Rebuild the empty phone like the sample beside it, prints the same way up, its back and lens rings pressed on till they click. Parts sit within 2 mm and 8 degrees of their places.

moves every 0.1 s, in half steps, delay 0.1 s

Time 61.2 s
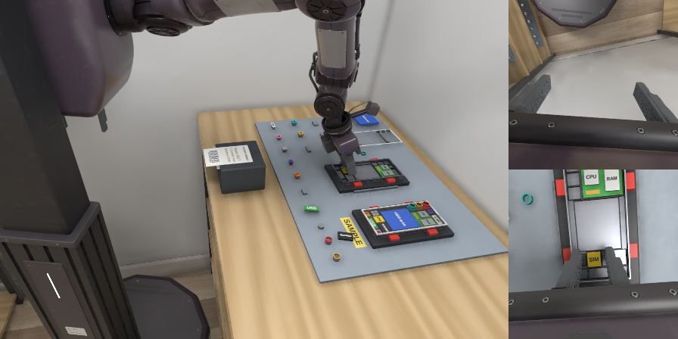C536 R564639440537593508521500402030e525519384 L379637480500600500400500508110e336605404

R496482496500500500518
R492476480500504503500
R490476460500508508500
R486480437498512513500e470480465
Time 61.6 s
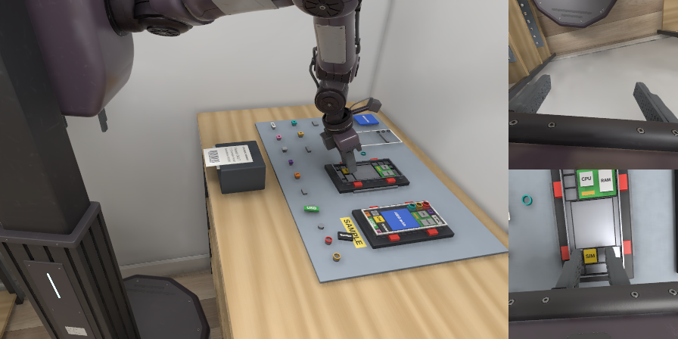C536 R564635438535593507519500402033e524518382 L379637480500600500400500508110e336605404

R481484417498514515500e463478460
R477490404499516520500e459476459
R476494397498518521500e463474469
R476500394498520521500e466480472
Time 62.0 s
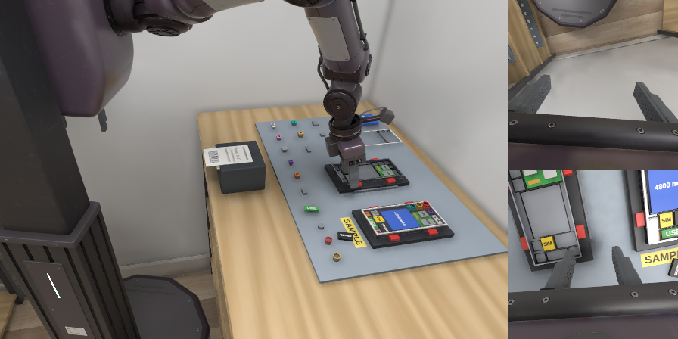C536 R560632419523597502507501400048e516512373 L379637480500600500400500509110e336605404

R475504396501520521500e470482479
R477508404502518520500e486472502
R478512411501516518500e502466523
R483512429501514516500e508482517
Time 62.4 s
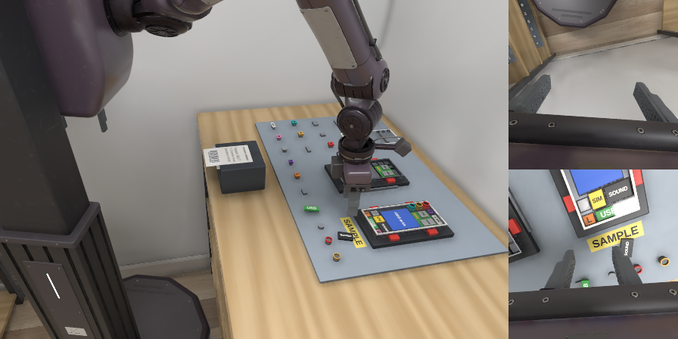C536 R555634397508600500493501400048e510507370 L379637480500600500400500508110e336605404

R488512449500510511500
R491514467500506506500
R492514480500504503500
R495508491
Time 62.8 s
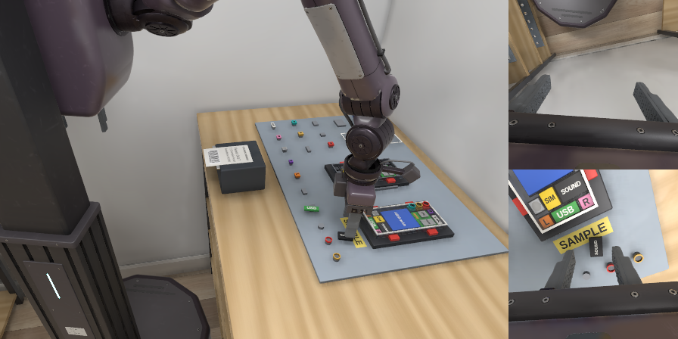C536 R553637387501600500486500401048e511505372 L379637480500600500400500508110e336604404

R499502499500500500500
hold
hold
hold
hold
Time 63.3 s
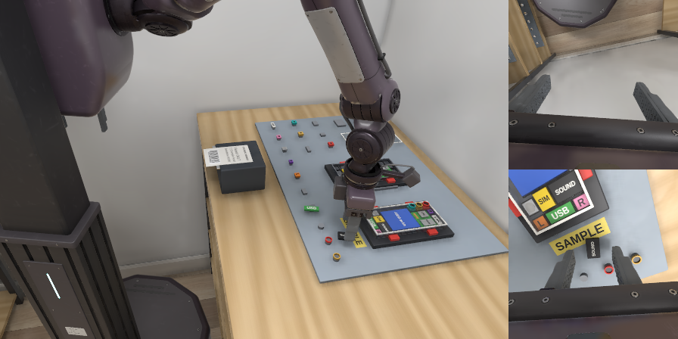C536 R553638386500600500486500401048e511506372 L379637480500600500400500508110e336604404

hold
R499498501
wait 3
R497512500500500500486
R494522500
R494520500
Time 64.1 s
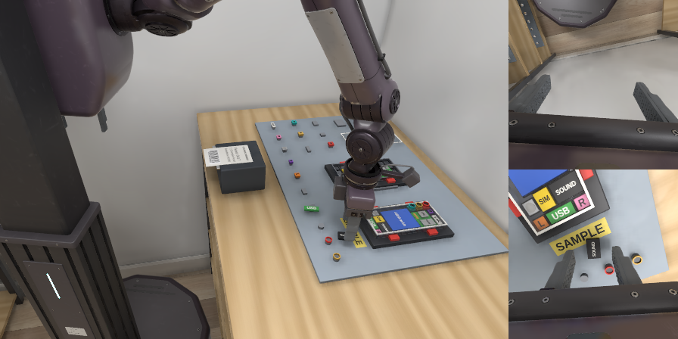C536 R552639386500600500486500401048e512507372 L379637480500600500400500508110e336604404

R497512500
R499508499
R499508499
hold
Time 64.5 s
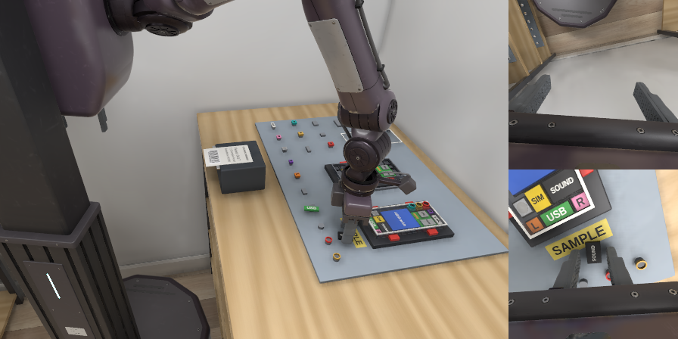C536 R552643386500600500486500401034e513509372 L379637480500600500400500509110e336604404

hold
R497498500500500500483
hold
hold
hold
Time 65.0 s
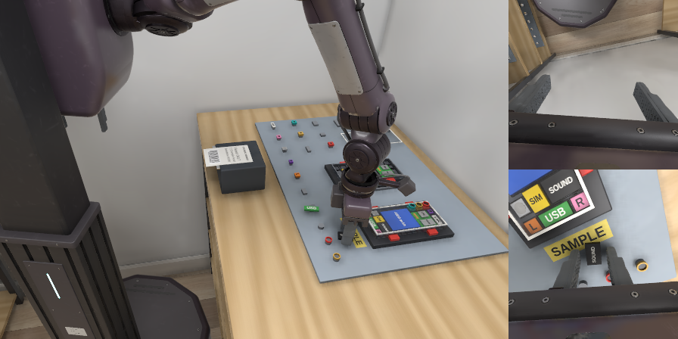C536 R552644386500600500486500401034e514510372 L379637480500600500400500508110e336604404

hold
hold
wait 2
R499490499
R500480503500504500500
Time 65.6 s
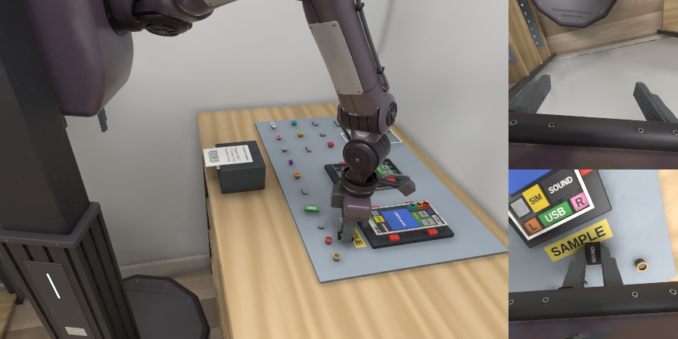C536 R552644386500600500486500401019e514510372 L379637480500600500400500508110e336604404

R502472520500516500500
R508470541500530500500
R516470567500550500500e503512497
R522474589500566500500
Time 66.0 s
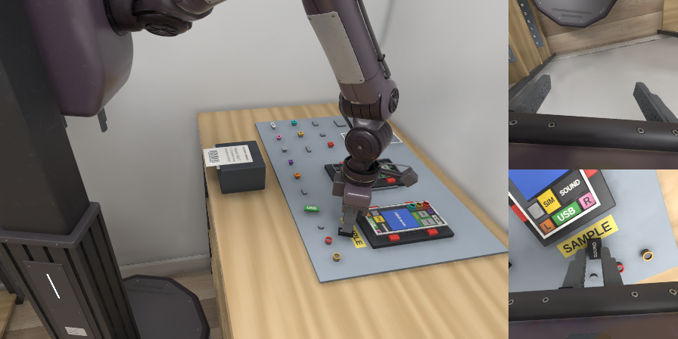C536 R553638391500600500474500404019e512507372 L379637480500600500400500508110e336604404

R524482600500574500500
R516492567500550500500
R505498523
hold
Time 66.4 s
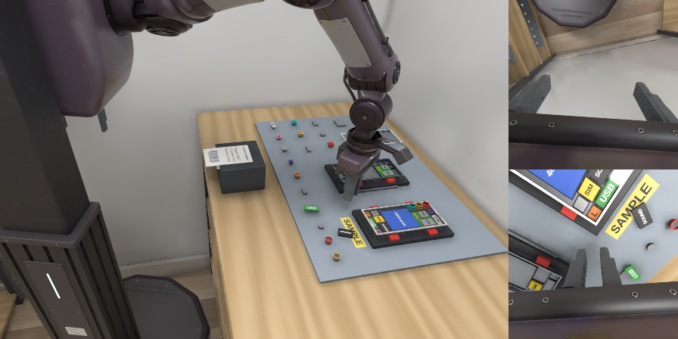C536 R558635409500600500434500425017e516513374 L379637480500600500400500508110e336605404

hold
R494494481500488500531
R489494461500472500500
R481500438500454500500
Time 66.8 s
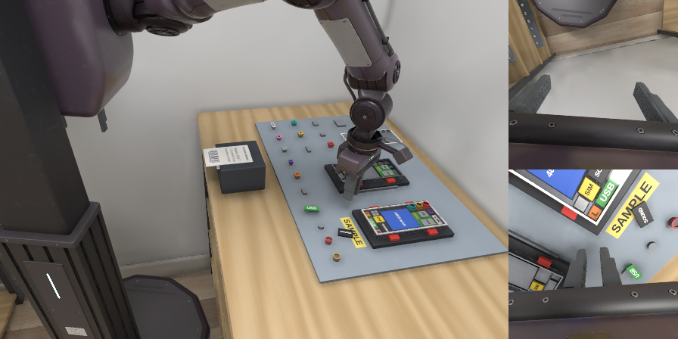C536 R558634408500600500436500424017e516512374 L379637480500600500400500508110e336605404

R476508424500444500500
R479510430501450499500
R485512446501462499500
R491512467500476500500e497502497
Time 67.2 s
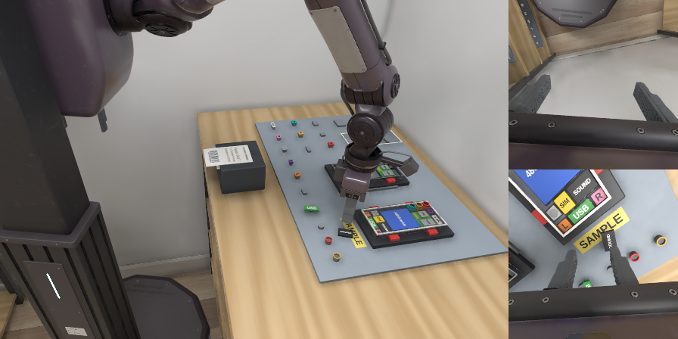C536 R554636393500600500467500406048e512507372 L379637480500600500400500508110e336605404

R495510483500486500500
R496506493
R497500497500498500500
hold
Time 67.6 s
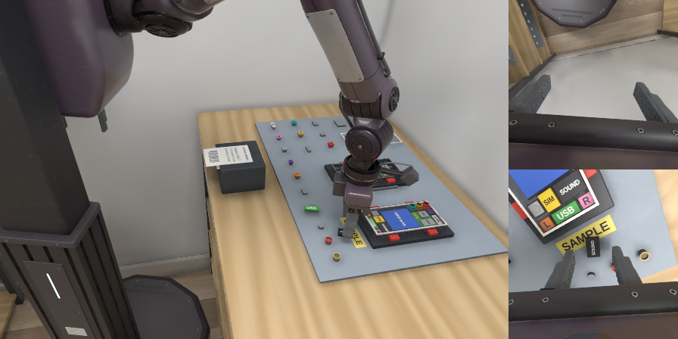C536 R553638389500600500480500402048e511507372 L379637480500600500400500508110e336605404

hold
hold
Le519498491
Le540498482
Le548498481
